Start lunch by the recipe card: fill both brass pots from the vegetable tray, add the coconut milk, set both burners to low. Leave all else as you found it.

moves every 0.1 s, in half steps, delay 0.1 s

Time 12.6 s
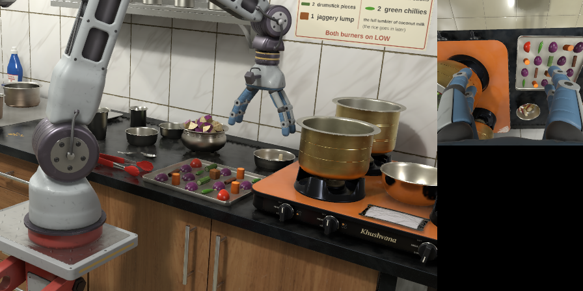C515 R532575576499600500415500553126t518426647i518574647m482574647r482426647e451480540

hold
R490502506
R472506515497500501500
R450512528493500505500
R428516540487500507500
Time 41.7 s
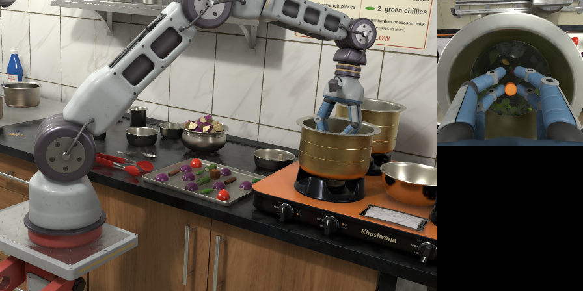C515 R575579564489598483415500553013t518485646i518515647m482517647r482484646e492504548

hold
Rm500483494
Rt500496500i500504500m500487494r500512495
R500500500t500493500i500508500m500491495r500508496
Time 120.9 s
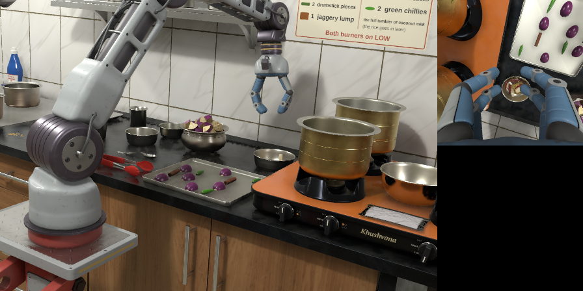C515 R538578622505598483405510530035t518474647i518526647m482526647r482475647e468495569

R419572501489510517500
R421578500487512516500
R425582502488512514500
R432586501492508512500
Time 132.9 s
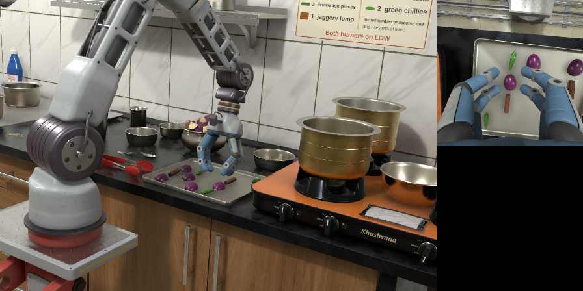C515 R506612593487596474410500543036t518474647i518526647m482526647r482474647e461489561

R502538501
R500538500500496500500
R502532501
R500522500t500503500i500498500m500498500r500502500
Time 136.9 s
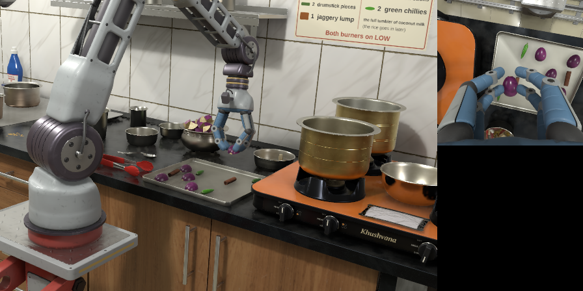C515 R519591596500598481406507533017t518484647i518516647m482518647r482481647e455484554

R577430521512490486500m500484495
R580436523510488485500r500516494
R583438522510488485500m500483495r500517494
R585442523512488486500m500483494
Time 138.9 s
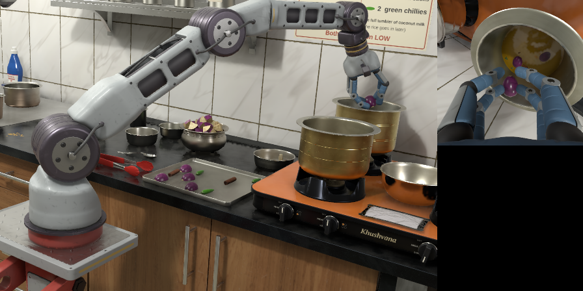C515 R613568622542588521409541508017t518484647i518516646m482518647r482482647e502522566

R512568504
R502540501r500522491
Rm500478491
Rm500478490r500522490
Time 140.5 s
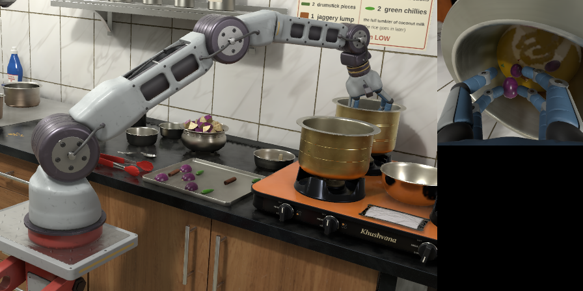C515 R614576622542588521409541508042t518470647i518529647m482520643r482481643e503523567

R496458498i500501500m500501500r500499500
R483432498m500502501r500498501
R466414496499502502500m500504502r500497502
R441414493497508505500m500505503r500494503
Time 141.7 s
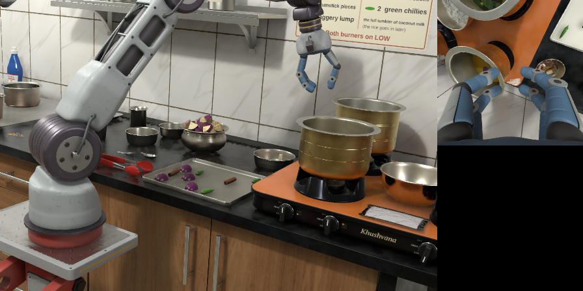C515 R568555617527596503407525528035t518474647i518526646m482525646r482475646e473495562

R396532488491518518500
R398538489492518516500
R398540489492518516500
R400544490491518518500
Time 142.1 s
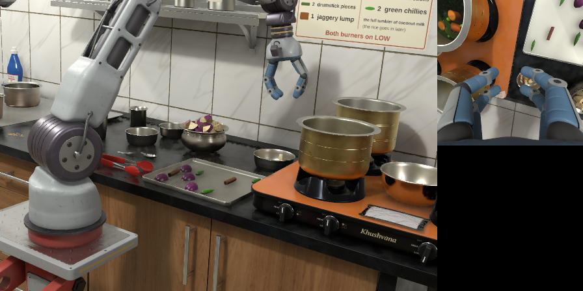C515 R546563614515599494410516539037t518473647i518526647m482526646r482474646e463489559

R402546490491518518500
R404550490492516516500
R404552490492518516500
R406556491492518516500
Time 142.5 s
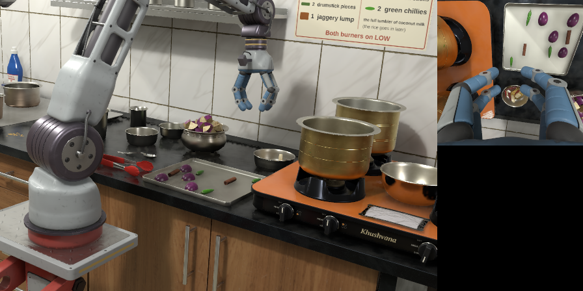C515 R525574612503599487414509550037t518473647i518526647m482526646r482474646e456486558

R407558489492518516500
R409562490492518516500
R411564491492518516500
R415568491492518516500
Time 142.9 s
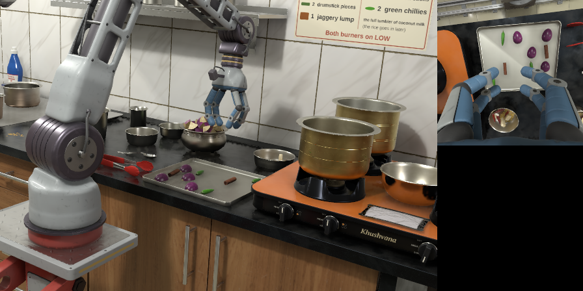C515 R505587610490598481421503561037t518473647i518526647m482526646r482474646e453485559

R418570490492516516500
R424578491494512512500
R432582492
R451574495
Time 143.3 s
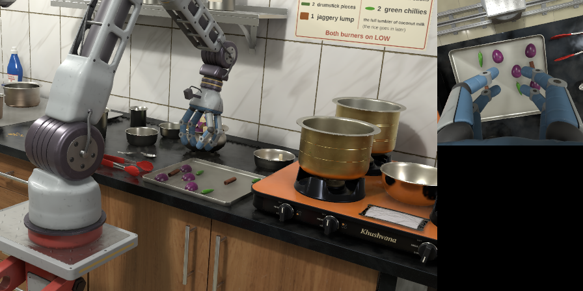C515 R488603608480596478426500567037t518473647i518526647m482526646r482474646e452486563

R471556496
R489534499
hold
hold
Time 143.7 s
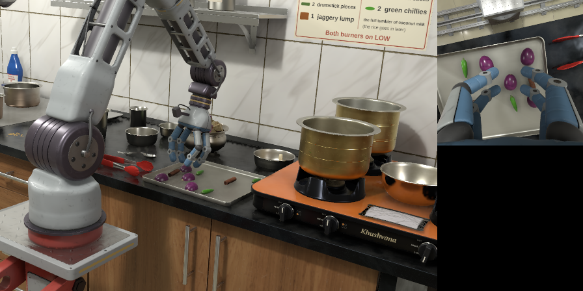C515 R484611608480596478426500567037t518473647i518526647m482526646r482474646e453487566

R500498500
R500500500
hold
hold
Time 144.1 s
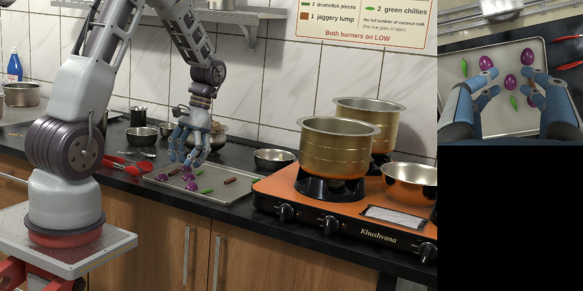C515 R484611608480596478426500567037t518473647i518526647m482526646r482474646e453487565

R500510500
R500522500
R502532501
R502536501500498500500
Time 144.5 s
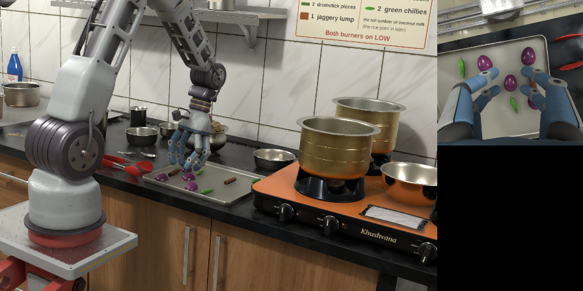C515 R484615608480596478426500567037t518473647i518526647m482526646r482474646e455489567

R500534500
R498526499i500499500
R500518500t500504500i500495500m500497500r500503500
R500512500t500508500i500494500m500493500r500507500
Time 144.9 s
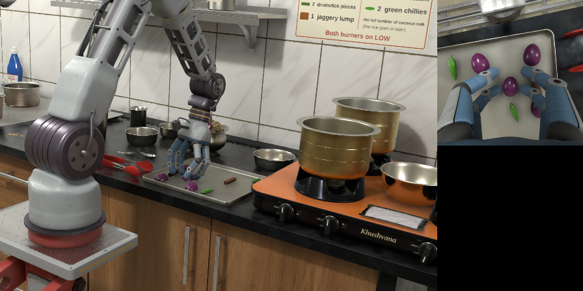C515 R484621608480596478425500567035t518474647i518525647m482526646r482474646e457491571

Rt500505500m500491501r500509501
Rt500505500i500494500m500496501r500504501
Rt500504500i500495500m500496500r500504500
Rt500502500i500497499m500497499r500503499
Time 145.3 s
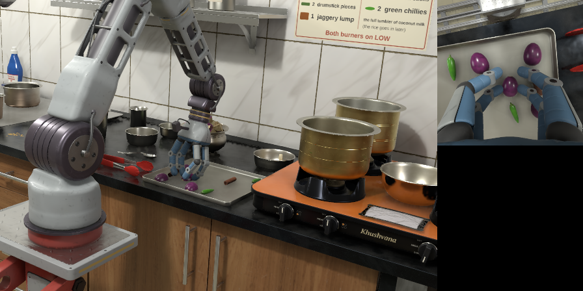C515 R484620608481596479426500567020t518482647i518518647m482521647r482479647e457491570

Rt500504498i500494497m500492497r500508497
Ri500494497m500491497r500509497
Rt500504499i500494498m500490498r500510498
Rm500491498
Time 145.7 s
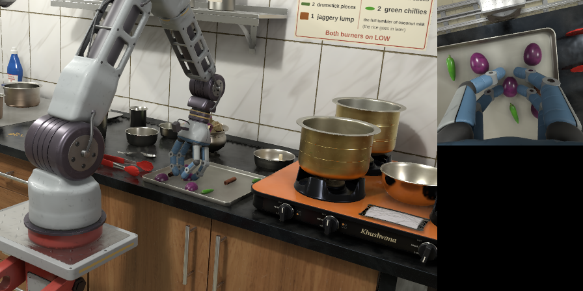C515 R484621608481596479425500567010t518486645i518512644m482519646r482480646e457491570

R498496499t500502500
R498486499
R500468500
R502454501t500496502i500506503m500497500r500503500
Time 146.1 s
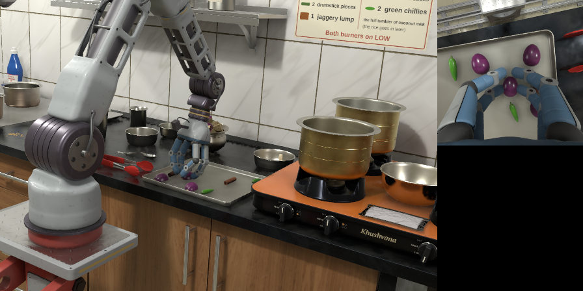C515 R484617608481596478425500567007t518487645i518510644m482519646r482481647e456490569

R500456500r500504500
R500466500m500496500
R500480500m500495500r500506499
Rm500494499
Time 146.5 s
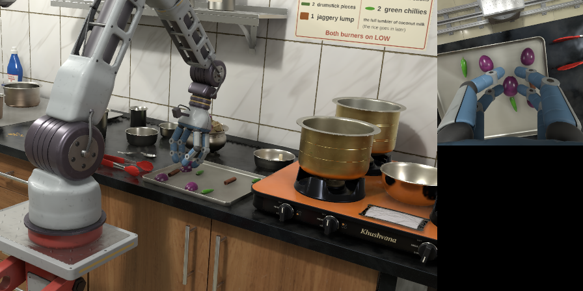C515 R484610608481596478425500567016t518484647i518516647m482520648r482480648e453487565

R500498500m500493499r500506498
Rm500493498r500507498
Rm500492498
Rm500492497r500508497
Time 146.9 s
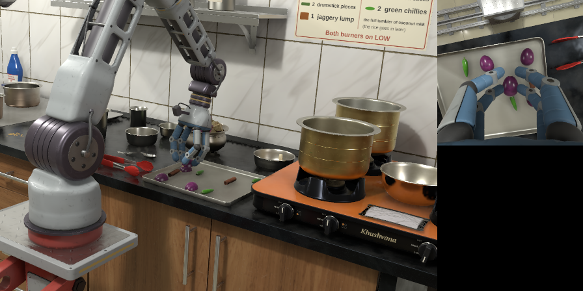C515 R484610608480596478425500567016t518484647i518516647m482520648r482481648e453487565

Rm500491497
Rr500509497
Rm500491497
Rm500490496r500510497
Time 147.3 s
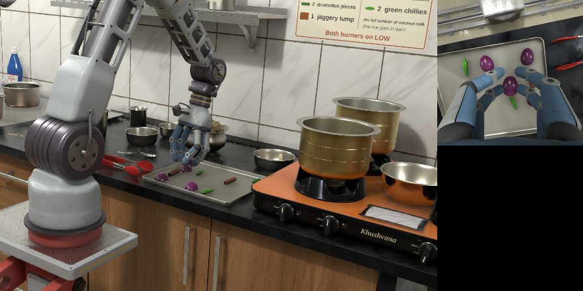C515 R484610608480596478425500567016t518484647i518516647m482519648r482481647e453487565

hold
Rm500489496r500511496
R500498500m500489496
R506484501501498498500
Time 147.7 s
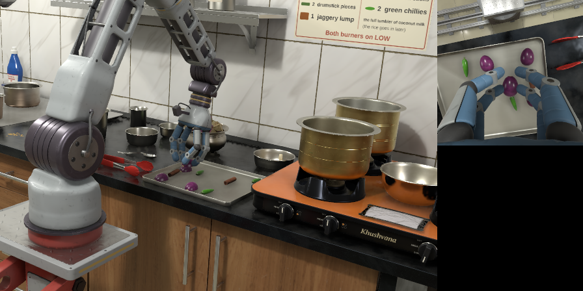C515 R484610608480596478425500567016t518484647i518516647m482519647r482481647e453487565

R513464500503494495500m500488496r500512496
R532442503505490491500
R553426507506486488500m500488495r500513496
R572422509507482486500m500487495r500513495
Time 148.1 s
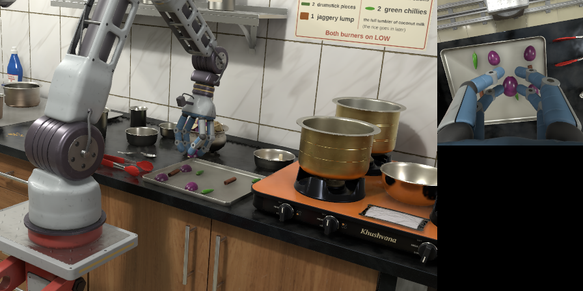C515 R491599608488597480421502562016t518484647i518516647m482519647r482481647e450484560

R579426508508482484500
R585432509508482484500m500487495r500514495
R588434509508482484500m500486495
R589440509508482484500r500515495
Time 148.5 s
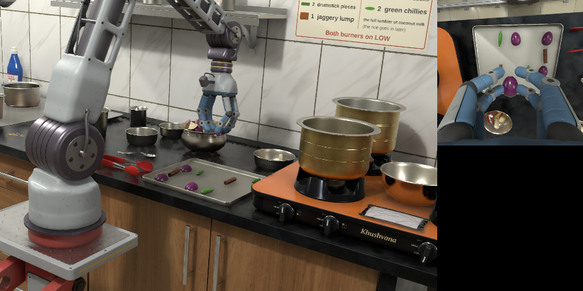C515 R509584610501599486414508551016t518484647i518516647m482518647r482481647e450483556

R591442510508482484500
R593446511507482486500m500485495
R596448510507482486500m500485494r500516494
R596450510508482484500
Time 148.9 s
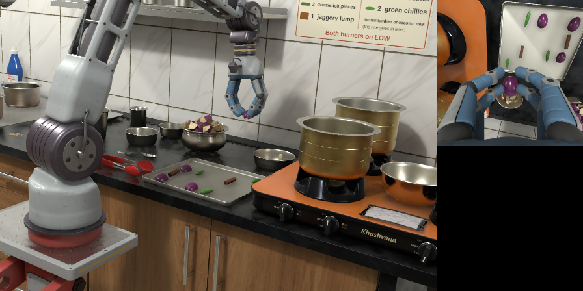C515 R529572613512599492409514540016t518484647i518516647m482518647r482481647e454484556

R596452510509482482500m500484494
R597456511510482485500r500517494
R600460510510484485500
R602462511508484484500m500484494
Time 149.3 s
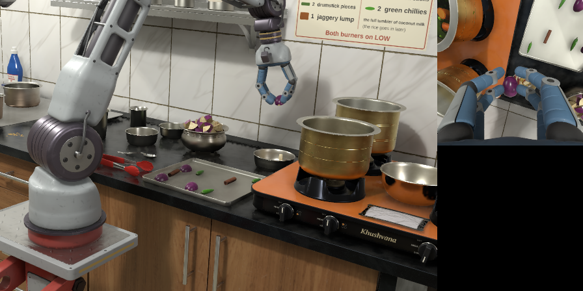C515 R551562615523597501407522529016t518484647i518516647m482518647r482481647e462487557

R602464511508482484500m500483494r500518493
R604470512508482484500
R605474510509482482500
R606482511509482482500m500482494r500519493
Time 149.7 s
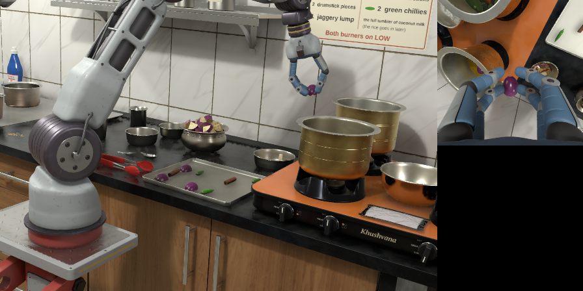C515 R573556618533594511407531518016t518484647i518516647m482518647r482482647e473493559

R607488510508482484500
R608500512509484487500m500482493r500519492
R608510512508488488500m500481493r500519492
R604528512505492491500
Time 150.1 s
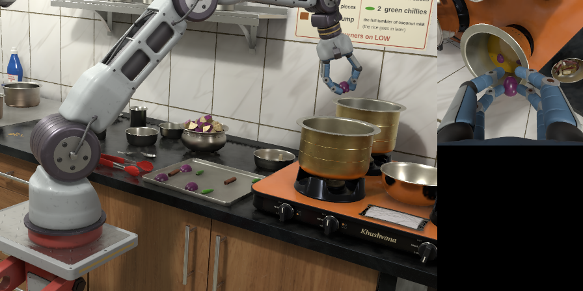C515 R596555620540589520408539510016t518484647i518516647m482519647r482482647e488505562

R595548512m500480492r500520492
R576572509
R555588507
R531578505
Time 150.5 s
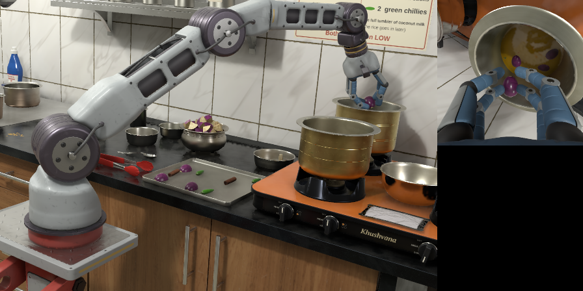C515 R612569622541589521409540508016t518483647i518516647m482518647r482482647e502522566

R514564503m500479491
R503534499r500521492
R500516500
Rm500479491
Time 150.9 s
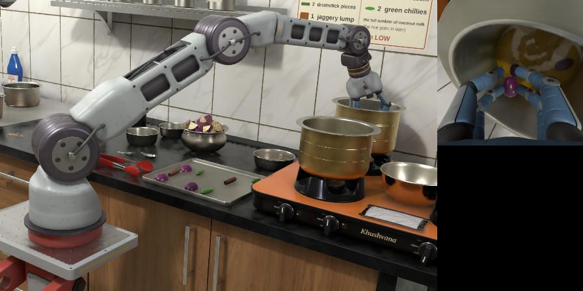C515 R614577622542588521409541508016t518483647i518516647m482518647r482482647e503524567

Rm500478491r500521491
Rr500522491
hold
hold
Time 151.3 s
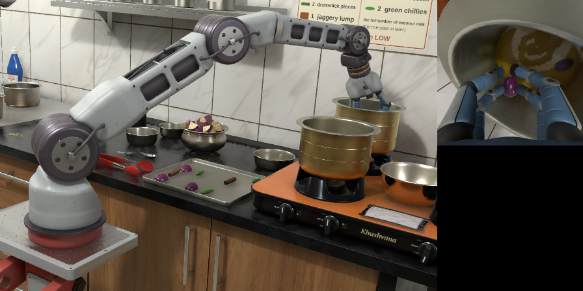C515 R614578622542588521409541508016t518483647i518516647m482518647r482482647e503524567

R500496500t500499500i500501500
R500494500t500496500i500505500m500482491r500518491
Rt500492500i500508500m500486492r500514492
R500498500t500490500i500511500m500491493r500509493
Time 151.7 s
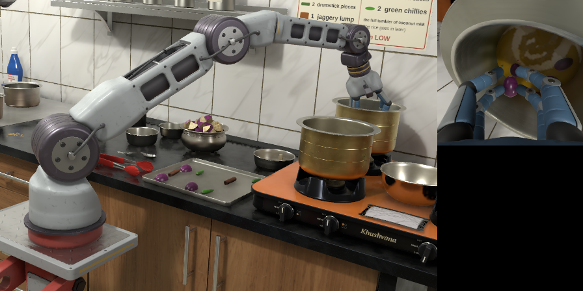C515 R614577622542588521409541508024t518480647i518520647m482518646r482482646e503524567

R500496500t500491500i500510500m500494495r500505495
R498492499m500496496r500503496
R498476499m500498498r500502498
R495454497m500499499r500501499
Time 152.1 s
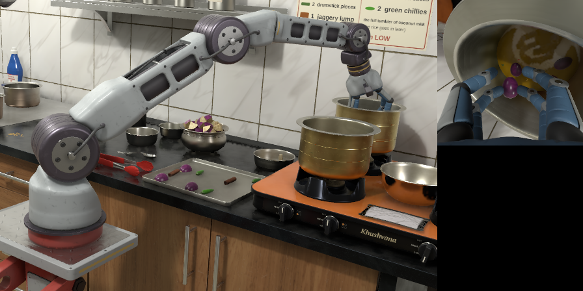C515 R614574622542588521409541508042t518471647i518529647m482519643r482480643e503523567

R482430495m500501500r500499500
R467414490499500502500m500503501r500497501
R443416484494498504500m500504502r500496502
R423434479487494507500t500503500i500498500m500503502r500497502
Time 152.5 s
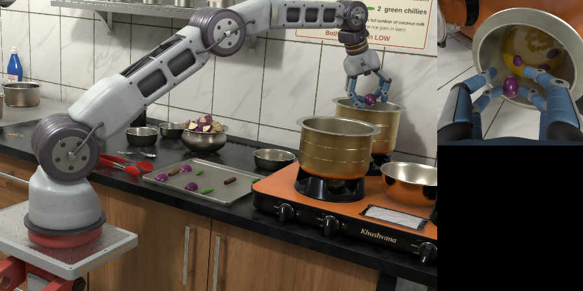C515 R607559620541589520409540507043t518471647i518530647m482522644r482478644e498516565

R405456474485492508500m500502502r500498502
R400480472485492508500t500506498i500492498m500496500r500504500
R396494472485492508500t500501500i500497500m500502501r500498501
R396506470484492510500i500499500
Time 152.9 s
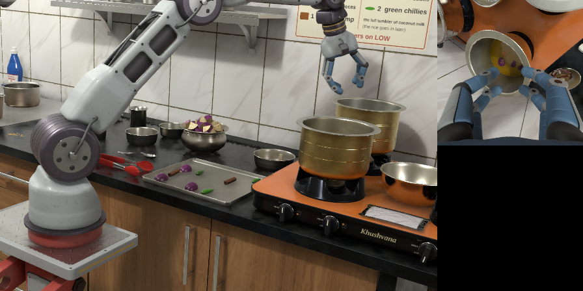C515 R586553614535593513407536498033t518475646i518525646m482522645r482477645e482499560

R397516473486492511500
R400524472486494511500
R400530472484494510500
R400534472484492510500
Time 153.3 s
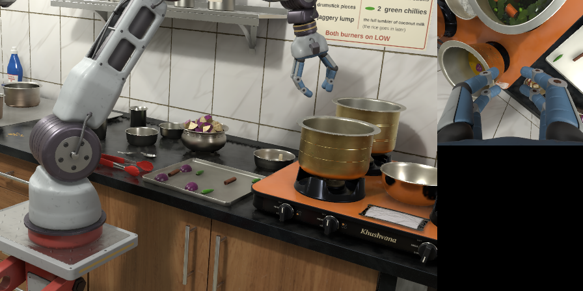C515 R564557608529596504405529490036t518474647i518526646m482526646r482474646e467489555

R402538473486492511500
R405542474486492511500
R405544474484492510500
R405548474484492510500
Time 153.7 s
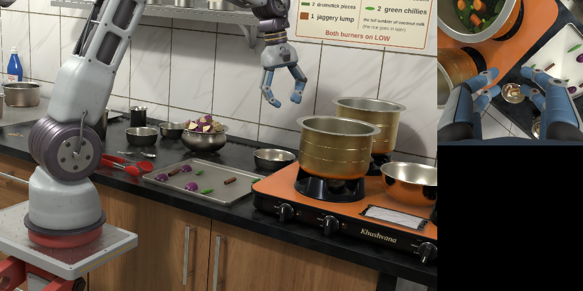C515 R543566602522597495404521481036t518474647i518526646m482526646r482474646e455483551

R407550475485494508500
R411554477485494508500
R411556477486492511500
R412558475486492511500
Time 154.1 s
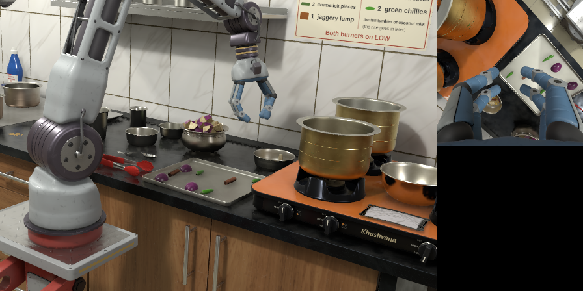C515 R524577597517598486404513474036t518474647i518526646m482526646r482474646e447480548

R413560476486492511500
R417566478485492508500
R421570480485494508500
R423572479487494509500
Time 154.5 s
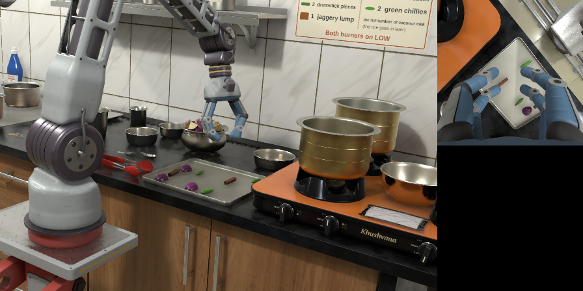C515 R506591592513596476405504468036t518474647i518526646m482526646r482474646e443480549

R429578480492496507500
R437580482
R458570490499500502500
R478552495
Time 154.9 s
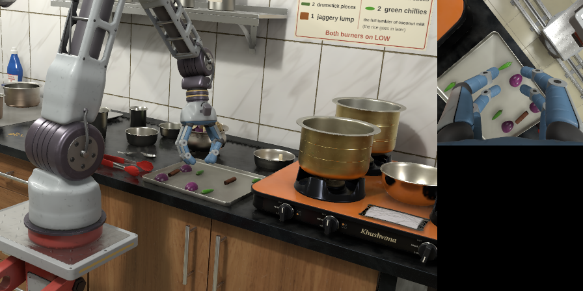C515 R493607588510596472406500466036t518474647i518526646m482526646r482474646e444481553

R492530498
R496510498
hold
hold
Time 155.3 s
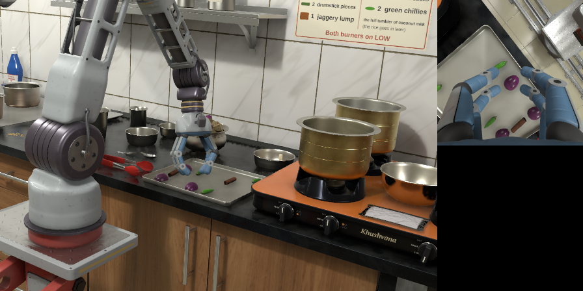C515 R491611588510596472406500466036t518474647i518526646m482526646r482474646e445482555

hold
hold
hold
hold
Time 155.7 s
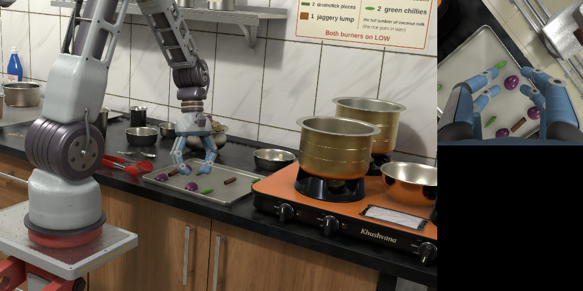C515 R492611588510596473406500466036t518474647i518526646m482526646r482474646e445482555

hold
hold
hold
hold
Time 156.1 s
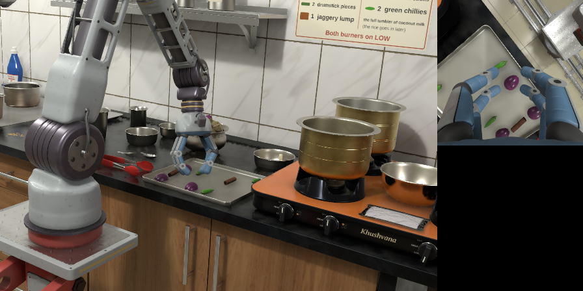C515 R492611588510596473406500466036t518474647i518526646m482526646r482474646e445482555

hold
R500502500500510500500
R497504501500522500500
R496506500500530500500
